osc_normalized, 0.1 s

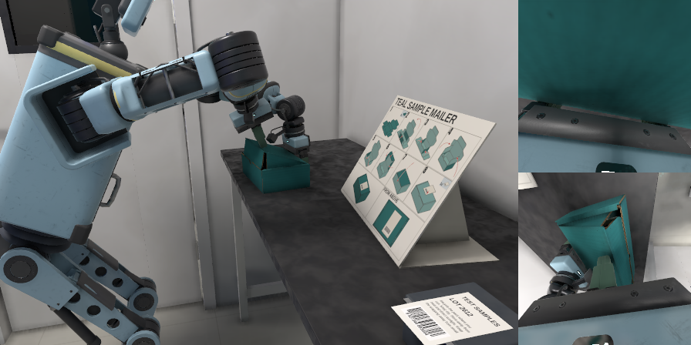R 500 -47 965, 37 22 -90, -93 8 -36, 0. L 636 9 844, 11 -1 -99, -1 100 -1, 103. Base. Camera 169 -1158 1235, 26 92 -30, 96 -29 -5

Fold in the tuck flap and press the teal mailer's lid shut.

[-0.015, 0.000, -0.050, 0.002, 0.014, 0.001, 1.00, 0.001, 0.001, 0.032, 0.000, 0.000, 0.000, -0.88, 0.000, 0.000, 0.000]
